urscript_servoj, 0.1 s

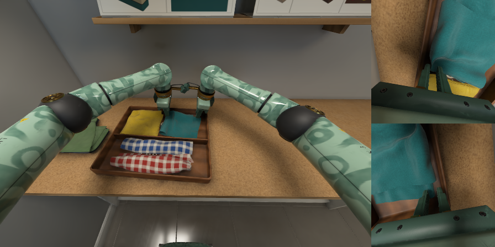R joints 90 12 -74 61 102 -99 -10, 658 -61 861, 16 15 -98, 99 -8 15, 20. L joints 96 11 -85 57 107 -100 -17, 666 91 864, 16 0 -99, -99 6 -16, 16. Torso joints 233. Base. Head 0 46. Camera 194 0 1267, 70 0 -72, 0 -100 0
servoj([1.5641, 0.2119, -1.2874, 1.0606, 1.7782, -1.7284, -0.1689]) # right
rq_move(209) # right
servoj([1.6780, 0.1982, -1.4893, 0.9915, 1.8616, -1.7405, -0.2985]) # left
rq_move(218) # left
set_torso([0.233])
set_base([0.000, 0.000, 0.0000])
set_head([0.0007, 0.7986])

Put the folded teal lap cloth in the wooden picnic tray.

servoj([1.5873, 0.2206, -1.2823, 1.0848, 1.7879, -1.7465, -0.1468]) # right
servoj([1.7024, 0.2075, -1.4823, 1.0138, 1.8719, -1.7604, -0.2791]) # left
